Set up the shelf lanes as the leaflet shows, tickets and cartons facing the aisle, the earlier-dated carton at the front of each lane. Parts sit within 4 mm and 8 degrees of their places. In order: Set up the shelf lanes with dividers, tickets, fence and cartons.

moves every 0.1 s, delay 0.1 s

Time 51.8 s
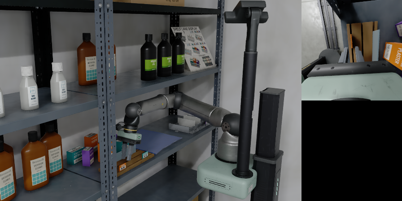C514 R473666618486597479418500557022e540613701

R493500491
R498500497
hold
hold
R500505501
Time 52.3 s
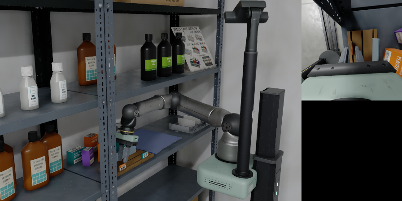C514 R470666614485597479418500557022e536612697

R500511501499500500500
R500514500e500511502
R501514500e499512501
R501511500
R500508500
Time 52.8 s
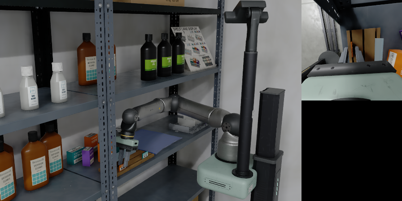C514 R470673614485596478418500557022e536616698

hold
hold
R500500500500500500478
hold
hold
